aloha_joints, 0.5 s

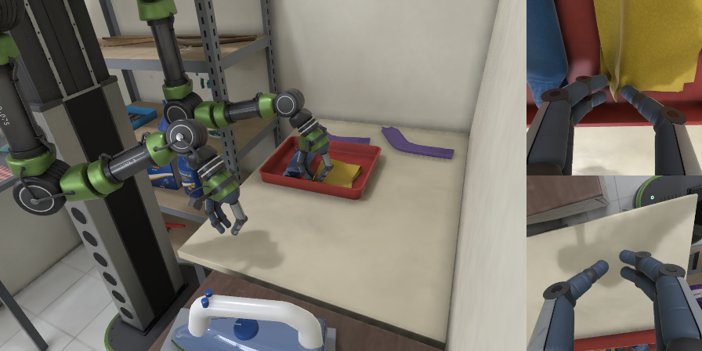R joints -32 -11 121 -25 -78 -142, 406 -72 62, 0 0 -100, -99 14 0, 13, tips 0 -16 146, 12 15 147, -12 15 147. L joints 10 -6 108 12 -62 162, 488 272 13, 1 0 -100, 99 -10 1, 16, tips 0 17 146, 12 -16 146, -12 -16 147. Torso joints 660. Base. Camera 828 -572 592, -45 72 -53, 88 47 -11
[0.171, -0.108, 1.878, 0.201, -1.091, 2.835, 0.13, 0.000, 0.017, 0.146, 0.012, -0.016, 0.146, -0.012, -0.016, 0.147, -0.556, -0.194, 2.104, -0.433, -1.360, -2.475, 0.11, 0.000, -0.016, 0.146, 0.012, 0.015, 0.147, -0.012, 0.015, 0.147, 0.660, 0.000, 0.000, 0.000]

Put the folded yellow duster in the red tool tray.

[0.166, -0.039, 1.883, 0.182, -1.200, 2.852, 0.40, 0.000, 0.038, 0.146, 0.012, -0.037, 0.146, -0.012, -0.037, 0.147, -0.556, -0.193, 2.103, -0.433, -1.360, -2.476, 0.11, 0.000, -0.016, 0.146, 0.012, 0.015, 0.147, -0.012, 0.015, 0.147, 0.660, 0.000, 0.000, 0.000]
